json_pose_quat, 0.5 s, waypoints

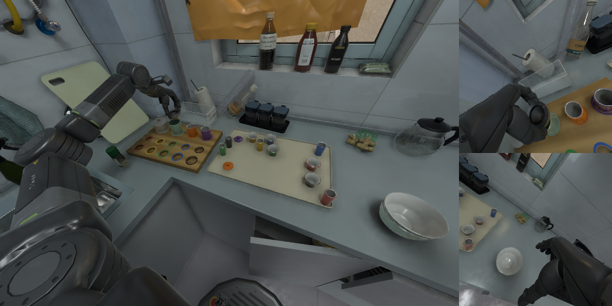R 444 -254 1054, 0 0 -100, 100 0 0, 96, tips 15 -12 123, 21 106 124, 4 106 125, -13 107 122, -28 104 102. L 534 613 938, 0 -1 -100, -94 -33 0, 52, tips 15 -13 125, 24 -80 125, 7 -81 125, -10 -43 56, -22 -42 51. Base. Head 32 37. Camera 144 47 1274, 58 42 -70, 52 -85 -8
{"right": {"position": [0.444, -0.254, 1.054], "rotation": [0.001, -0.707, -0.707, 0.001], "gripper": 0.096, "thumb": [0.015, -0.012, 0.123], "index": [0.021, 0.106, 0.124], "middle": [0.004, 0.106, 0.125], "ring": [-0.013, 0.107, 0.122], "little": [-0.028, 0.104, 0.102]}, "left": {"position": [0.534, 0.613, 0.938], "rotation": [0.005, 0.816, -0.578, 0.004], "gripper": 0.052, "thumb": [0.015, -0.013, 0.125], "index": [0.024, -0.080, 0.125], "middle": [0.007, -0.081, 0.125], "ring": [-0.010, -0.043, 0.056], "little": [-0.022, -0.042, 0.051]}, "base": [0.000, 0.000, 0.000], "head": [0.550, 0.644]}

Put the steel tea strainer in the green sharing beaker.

{"right": {"rotation": [0.001, -0.707, -0.707, 0.000]}, "left": {"position": [0.530, 0.631, 0.920], "rotation": [0.005, 0.819, -0.574, 0.003], "gripper": 0.037, "thumb": [0.015, -0.026, 0.123], "index": [0.023, -0.073, 0.125], "middle": [0.007, -0.076, 0.124], "ring": [-0.011, -0.042, 0.056]}}
